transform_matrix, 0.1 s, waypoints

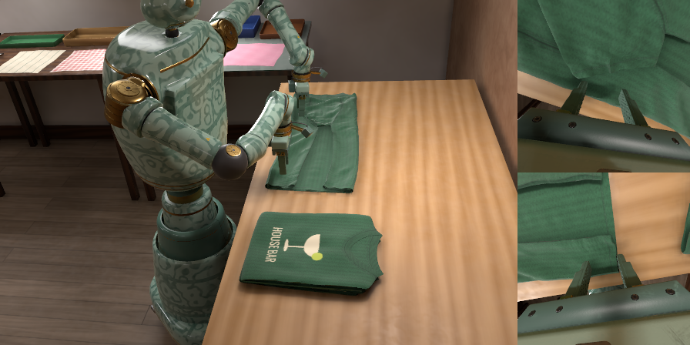R 360 59 75, 0 0 -100, 30 -95 0, 46. L 249 454 55, -6 -3 -100, 48 -88 -1, 56. Base. Camera 990 -1181 993, -42 72 -56, 89 44 -10
right matrix: 0.954 0.299 -0.003 0.360 0.299 -0.954 0.004 0.059 -0.001 -0.005 -1.000 0.075; gripper: 0.046
left matrix: 0.874 0.481 -0.064 0.249 0.480 -0.877 -0.025 0.454 -0.068 -0.009 -0.998 0.055; gripper: 0.056
base: 0.000 0.000 0.000

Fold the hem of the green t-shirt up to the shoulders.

right matrix: 0.954 0.299 -0.004 0.361 0.299 -0.954 0.007 0.059 -0.002 -0.008 -1.000 0.075
left matrix: 0.873 0.483 -0.066 0.248 0.482 -0.876 -0.028 0.449 -0.071 -0.008 -0.997 0.070
base: 0.000 -0.001 0.000
